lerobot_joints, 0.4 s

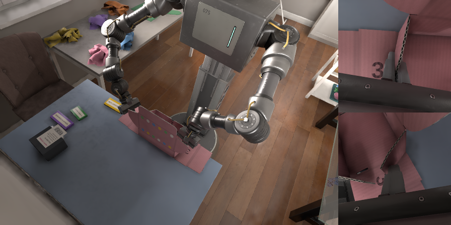R joints 44 43 -79 89 -33 2 -141, 477 -158 41, 15 69 -71, 98 -20 0, 0. L joints 70 16 -125 102 -44 -51 -19, 451 126 18, 42 -5 -91, -11 -99 0, 2. Torso joints 852. Base. Camera 961 304 1016, -53 -30 -79, -60 79 10
{"right_j1.pos": 43.6, "right_j2.pos": 43.0, "right_j3.pos": -79.2, "right_j4.pos": 89.1, "right_j5.pos": -33.4, "right_j6.pos": 1.8, "right_j7.pos": -141.3, "right_grip.pos": 0, "left_j1.pos": 69.9, "left_j2.pos": 16.3, "left_j3.pos": -125.2, "left_j4.pos": 102.3, "left_j5.pos": -43.8, "left_j6.pos": -51.0, "left_j7.pos": -19.2, "left_grip.pos": 2, "t1.pos": 852.2, "forward.pos": 0.0, "left.pos": 0.0, "turn_left.pos": 0.0}

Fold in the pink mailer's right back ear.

{"right_j1.pos": 40.2, "right_j2.pos": 40.2, "right_j3.pos": -78.4, "right_j4.pos": 94.6, "right_j5.pos": -29.6, "right_j6.pos": -7.9, "right_j7.pos": -136.6, "right_grip.pos": 0, "left_j1.pos": 69.3, "left_j2.pos": 15.7, "left_j3.pos": -125.3, "left_j4.pos": 100.9, "left_j5.pos": -43.9, "left_j6.pos": -50.2, "left_j7.pos": -19.3, "left_grip.pos": 1, "t1.pos": 851.6, "forward.pos": 0.0, "left.pos": 0.0, "turn_left.pos": 0.0}
